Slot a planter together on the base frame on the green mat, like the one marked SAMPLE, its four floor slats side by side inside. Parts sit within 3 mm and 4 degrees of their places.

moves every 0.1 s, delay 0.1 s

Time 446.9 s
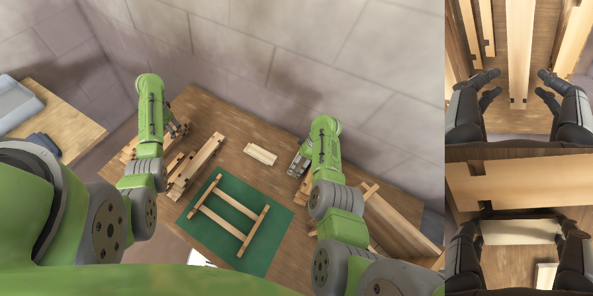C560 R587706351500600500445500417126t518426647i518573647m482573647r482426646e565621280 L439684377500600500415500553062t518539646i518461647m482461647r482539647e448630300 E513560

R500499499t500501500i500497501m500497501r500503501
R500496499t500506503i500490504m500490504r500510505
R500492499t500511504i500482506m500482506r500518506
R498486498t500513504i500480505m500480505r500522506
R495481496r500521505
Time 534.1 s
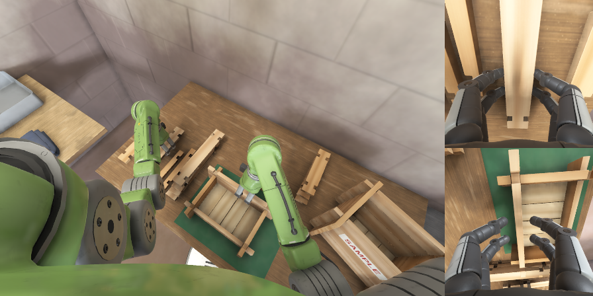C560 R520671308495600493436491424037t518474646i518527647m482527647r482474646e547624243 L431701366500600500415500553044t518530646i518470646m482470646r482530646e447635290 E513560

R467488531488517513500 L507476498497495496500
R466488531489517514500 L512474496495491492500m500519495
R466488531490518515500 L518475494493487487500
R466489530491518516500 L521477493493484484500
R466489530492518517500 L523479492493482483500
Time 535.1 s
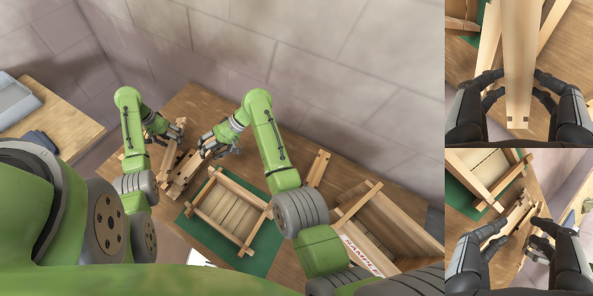C560 R485660338439577481426436479037t518474646i518527647m482527647r482473646e541614274 L449680360542591495410542512044t518530646i518470646m482470646r482530646e444628289 E513560

R483506506500506506500 L524480491499483481500
R490506501 L522481491501484482500
R496504498 L518486493501487486500
L512490495501492491500
L506495497500496495500
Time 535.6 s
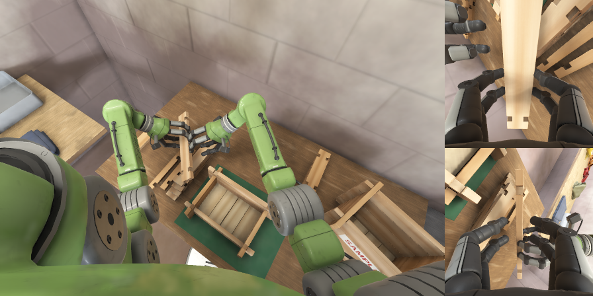C560 R476661342431571486431429487037t518474646i518527647m482527647r482473646e539616276 L461671357567574511427568488044t518530646i518470646m482470646r482530646e446629278 E513560

R501501499 L502498499
L501499500500500499500
hold
R500500498t500502500i500497500m500497500r500502500
R493507498t500504500i500495500m500495500r500505500
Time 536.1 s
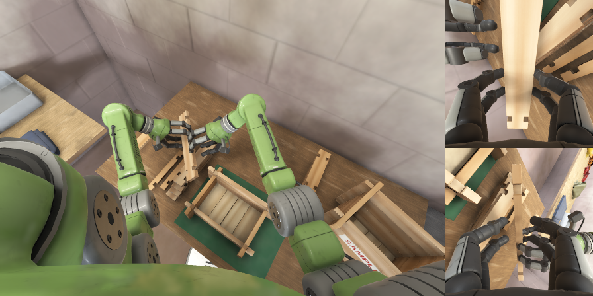C560 R476662342431571486431429487037t518474646i518527647m482526647r482473646e539617275 L462670357570571513431571486044t518530646i518470646m482470646r482530646e446630276 E513560

R486514498i500495500
R484516498501499500500t500504500i500495500m500495500r500505500
R487513498t500504500i500495500m500495500r500505500
R493507498t500504500i500495500m500495500r500505500
Rt500504500i500495500m500495500r500505500
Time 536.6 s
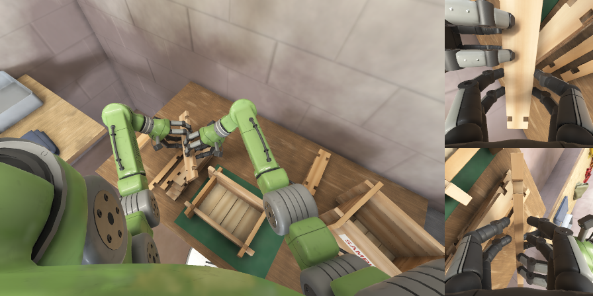C560 R470668341431571486431429486025t518479646i518521647m482520647r482479646e537618276 L462670357570571513431571486044t518530646i518470646m482470646r482530646e446630276 E513560

Rt500504500i500495500m500495500r500505500
R501499499t500504500i500495500m500495500r500505500
Rt500504501i500495500m500495500r500505500
Rt500504501i500495500m500495500r500505500
Rt500499500i500498499m500499499r500501499
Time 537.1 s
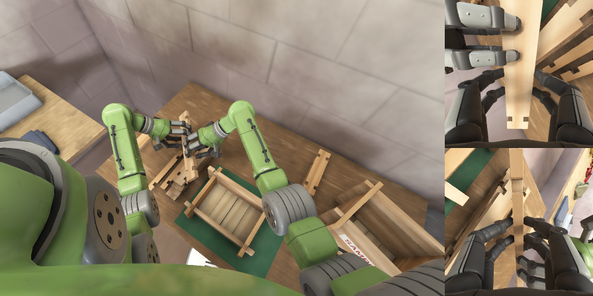C560 R470668341431571486431429485013t518485646i518514647m482514647r482485647e536618277 L462669357569571513431571486044t518530646i518470646m482470646r482530646e446630276 E513560

Rt500512494i500481491m500481491r500519491
Rt500524486i500465478m500465478r500535479 Lt500490498i499515497m499515497r499485497
Rt500532479i500456467m500456467r500545467 Lt500497499i500505499m500505499r500495499
Rt500531481r500544469 L500498498t500501500i500499500m500499500r500501500
Ri500457469m500457469r500543469 Lt500501500i500499500m500499500r500501500
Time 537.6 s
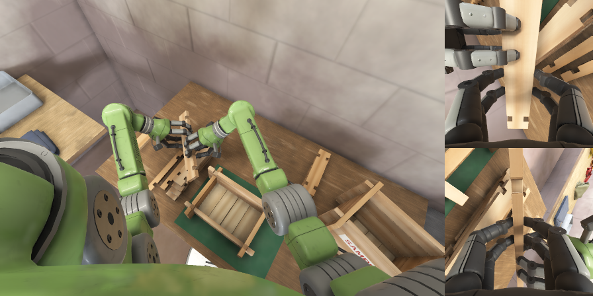C560 R470668341431571486431429486008t519488645i518512646m482512646r482488646e537618276 L462669357570571513431571486046t518531646i518469646m482469646r482531646e446630276 E513560

Rt500529482 Lt500502500i500499500m500498500r500502500
L497497498t500502500i500498500m500498500r500502500
R502499497 L494493497t500506500i500494500m500494500r500506500
R505499491500498498500 L488488496500500501500i500493500m500494500
R509499481501494495500 L482485496500502502500i500495500
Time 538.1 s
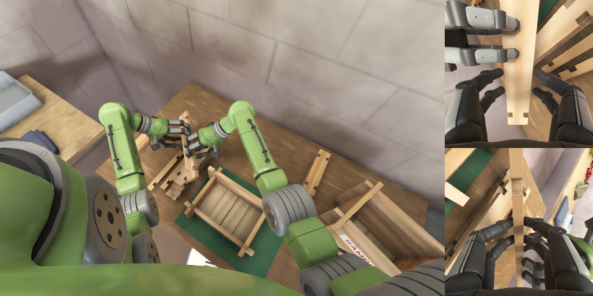C560 R470669341431571486430430485008t519488645i518512646m482512646r482488646e537618276 L460668356569571513431571486055t518535646i518465646m482465646r482535646e446629276 E513560

R516498466503489490500 L472490497499506505500e490493515
R522499452505485485500 L464498499499510509500e486492522
R525498445506483483500e505504463 L458507500499514514500r500501500
R527499442507482483500e503504479 L454512501499517517500e485484527
R528500441508481483500e509504457 L452515502500518519500t500501500
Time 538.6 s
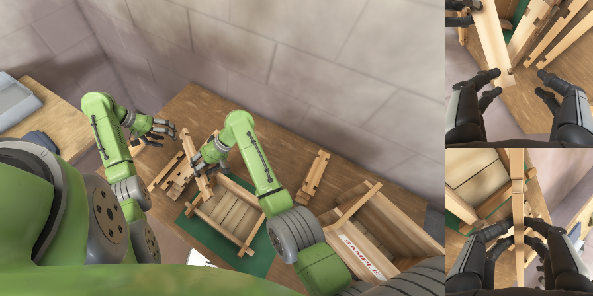C560 R480669320453586479422448464008t519488645i518512646m482512646r482488646e539620264 L443668356560580502420560497061t518538646i518462646m482462646r482538646e440626284 E513560

R528499440510481484500 L452515502502518519500
R528500439510481484500 L452516500503518519500
R528500439510481484500 L452515500504518519500
R528500440511481485500 L452515500505518519500
R527501442512482487500 L452516501507518519500
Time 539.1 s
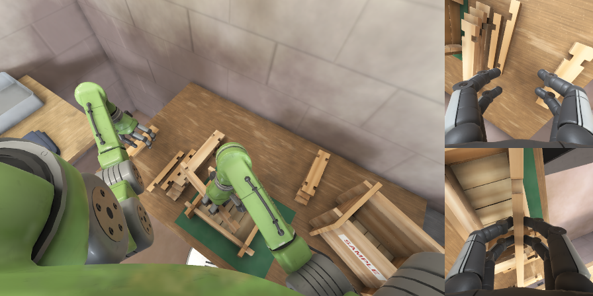C560 R497670287488599489430483430008t519488645i518512646m482512646r482488646e550623234 L414678357528596491409529530061t518539646i518461646m482462646r482538646e433626295 E513560

R523503452510485490500 L452516500508518518500
R517505464507489492500 L455516500508518517500
R509507480504494496500 L464517500507514514500
R504508492 L474517500506510510500
R501508498 L486514499504505506500
